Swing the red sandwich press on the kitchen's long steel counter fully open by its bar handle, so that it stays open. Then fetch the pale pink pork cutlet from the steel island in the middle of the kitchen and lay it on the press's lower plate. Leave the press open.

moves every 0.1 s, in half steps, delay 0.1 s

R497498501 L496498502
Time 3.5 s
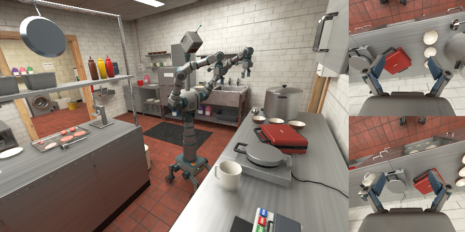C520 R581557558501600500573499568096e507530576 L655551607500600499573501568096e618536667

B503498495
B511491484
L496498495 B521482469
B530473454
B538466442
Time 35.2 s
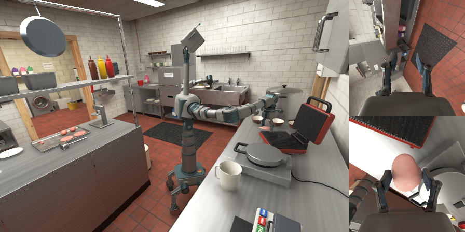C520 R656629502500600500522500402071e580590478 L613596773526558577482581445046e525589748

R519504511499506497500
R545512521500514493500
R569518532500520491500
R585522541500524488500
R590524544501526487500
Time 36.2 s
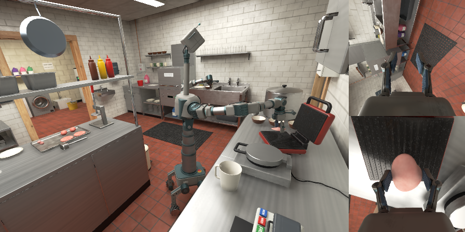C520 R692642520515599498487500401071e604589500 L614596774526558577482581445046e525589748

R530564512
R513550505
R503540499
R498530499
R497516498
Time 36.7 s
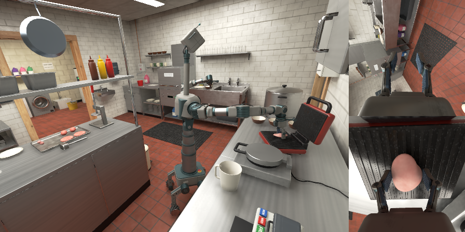C520 R699658522517599497484500401071e610596507 L613597774526558577482581445046e525589748

hold
hold
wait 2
R498498499501500498519
hold
R497496498500500500500
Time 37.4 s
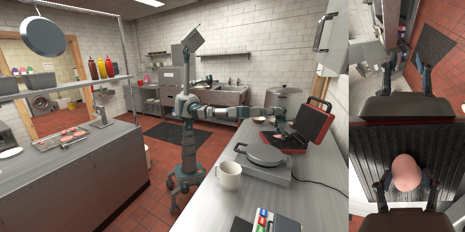C520 R699660522517598497484500401071e610597507 L613597774526558577482581445046e525589748

hold
R496492500
R493472500
R486446501
R470424504
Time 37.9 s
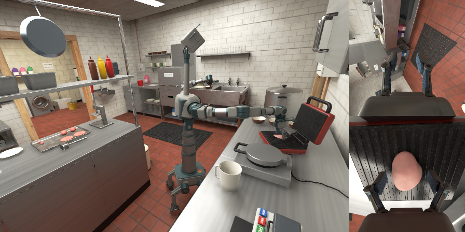C520 R698657522517598497484500401090e610596507 L614597774526558577482581445046e525589748

R453412505
R434416506
R421426510
R412436512
R410442513e452476459
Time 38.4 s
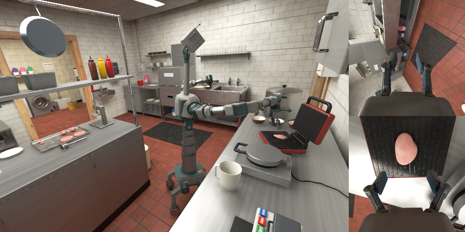C520 R685636525518598497484500401090e600586495 L613597774526558577482581445046e525589748

R420450512
R435458509
R463476504
R486492501
hold
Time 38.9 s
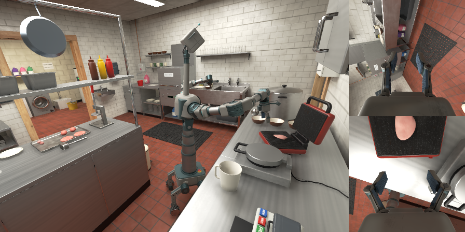C520 R666624527518598497484500401090e589583486 L613596774526558577482581445046e525589748

hold
hold
hold
hold
hold
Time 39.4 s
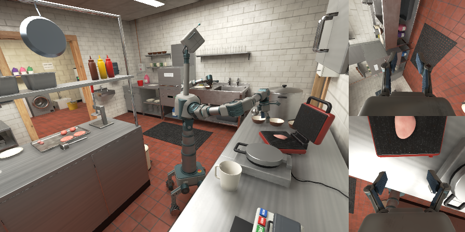C520 R666625528517598497484500401090e589583486 L613597774526558577482581445046e525589748

hold
hold
hold
hold
hold
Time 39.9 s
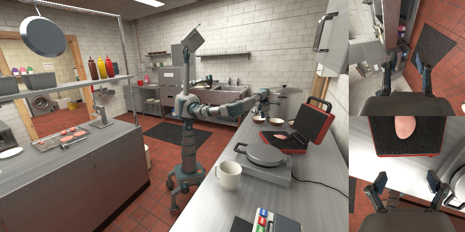C520 R666625528517598497484500401090e589583486 L613597774526558577482581445046e525589748

done
